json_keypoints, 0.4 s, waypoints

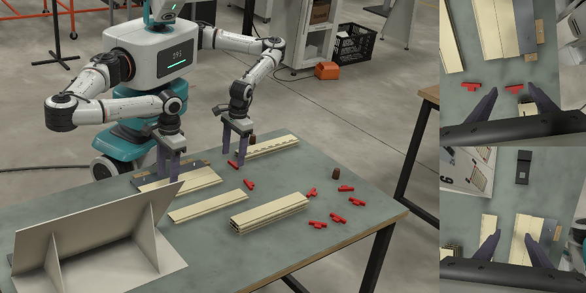R 332 -273 98, 0 0 -100, -93 37 0, 65. L 383 44 46, 0 0 -100, -92 39 0, 82. Base. Camera 1138 -1344 1006, -44 74 -50, 84 54 8
{"right": {"points": [331.0, -272.9, 218.2, 370.9, -288.5, 98.3, 292.2, -257.3, 98.0]}, "left": {"points": [382.5, 44.7, 165.6, 335.8, 63.8, 45.5, 429.4, 24.5, 45.7]}, "base": [0.0, 0.0, 0.000]}

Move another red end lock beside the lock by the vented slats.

{"right": {"points": [330.9, -273.0, 218.1, 370.8, -288.6, 98.3, 292.1, -257.3, 97.9]}, "left": {"points": [456.0, -6.6, 192.2, 412.6, 19.1, 72.1, 499.4, -33.5, 72.3]}, "base": [0.1, -0.1, 0.000]}
